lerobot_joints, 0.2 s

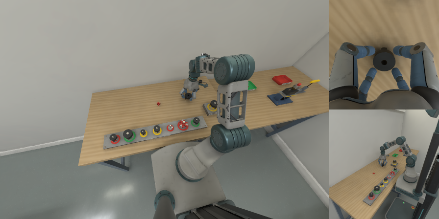R joints 70 -70 31 96 0 52 -99, 532 -157 34, 0 0 -100, -15 99 0, 65, tips 0 -42 157, 42 0 157, 0 42 157, -42 0 157. Torso joints 575. Base. Head -12 56. Camera 9 148 685, 54 -12 -83, -21 -98 0
{"j1.pos": 70.5, "j2.pos": -70.3, "j3.pos": 31.4, "j4.pos": 96.3, "j5.pos": -0.1, "j6.pos": 52.3, "j7.pos": -98.9, "grip.pos": 40, "thumb_x.pos": 0.0, "thumb_y.pos": -41.8, "thumb_z.pos": 156.9, "index_x.pos": 42.1, "index_y.pos": 0.0, "index_z.pos": 157.0, "middle_x.pos": 0.0, "middle_y.pos": 41.9, "middle_z.pos": 157.1, "ring_x.pos": -42.0, "ring_y.pos": 0.0, "ring_z.pos": 157.2, "t1.pos": 575.3, "forward.pos": 0.0, "left.pos": 0.0, "turn_left.pos": 0.0, "pan.pos": -12.3, "tilt.pos": 56.1}

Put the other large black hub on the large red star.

{"j1.pos": 70.5, "j2.pos": -70.3, "j3.pos": 32.1, "j4.pos": 96.6, "j5.pos": -0.1, "j6.pos": 51.2, "j7.pos": -98.9, "grip.pos": 36, "thumb_x.pos": 0.0, "thumb_y.pos": -38.7, "thumb_z.pos": 156.9, "index_x.pos": 38.7, "index_y.pos": 0.0, "index_z.pos": 157.0, "middle_x.pos": 0.0, "middle_y.pos": 38.5, "middle_z.pos": 157.1, "ring_x.pos": -38.6, "ring_y.pos": 0.0, "ring_z.pos": 157.2, "t1.pos": 575.3, "forward.pos": 0.1, "left.pos": 0.0, "turn_left.pos": 0.0, "pan.pos": -12.1, "tilt.pos": 55.9}
